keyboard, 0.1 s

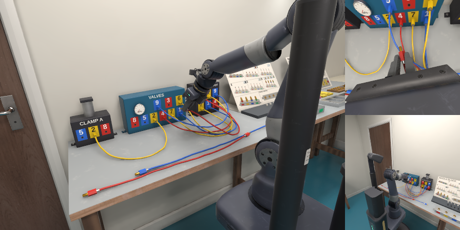R 43 260 834, -45 77 45, 70 0 71, 14. Base. Camera 398, -2 33 94, 100 7 0

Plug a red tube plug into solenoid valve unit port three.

> a12 r2 w21 e4 x14
